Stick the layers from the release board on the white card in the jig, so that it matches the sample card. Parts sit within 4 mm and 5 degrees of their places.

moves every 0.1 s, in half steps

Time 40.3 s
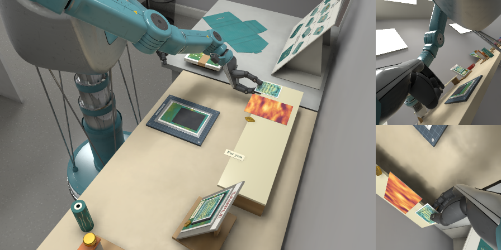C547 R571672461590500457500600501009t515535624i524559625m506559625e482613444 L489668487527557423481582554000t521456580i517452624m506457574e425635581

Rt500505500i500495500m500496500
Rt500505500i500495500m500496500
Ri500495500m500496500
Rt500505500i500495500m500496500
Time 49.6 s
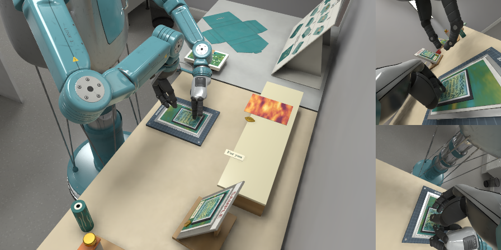C547 R497665429539587469445549568014t515532625i524561625m506561625e455609371 L517684432499591459502541591000t521457581i519464620m506457574e488620528

Li501502499
Li500500499
Li500501500
hold
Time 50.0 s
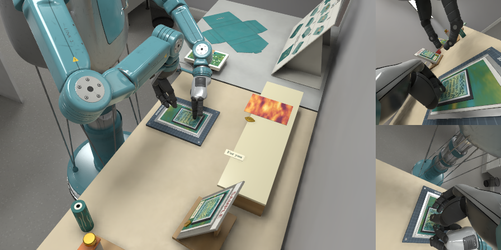C547 R497665429539587469445549568014t515532625i524561625m506561625e455609371 L517684431499591459503541591000t521457581i519463619m506457574e488620528

R502502500 Li499500500
R502502498 Li499498501
Li498497501
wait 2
Rt500499500i500502501 Li498497501
Rt500490502i500513503m499493494 Lt500499500i497496502
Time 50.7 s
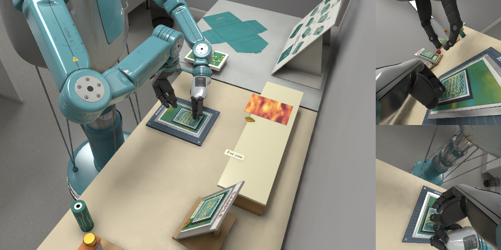C547 R497665429539587469445549568015t515532625i524562625m506561625e455609371 L517684432499591459503541591000t521457580i519462620m506457574e488620528

Rt500474502i497528503m499482476 Li497495502
Rt500463500i494537499m500483460 Li497494502
Rt500465496i494531495m501490462
Ri494517495m501500474 Li496494502
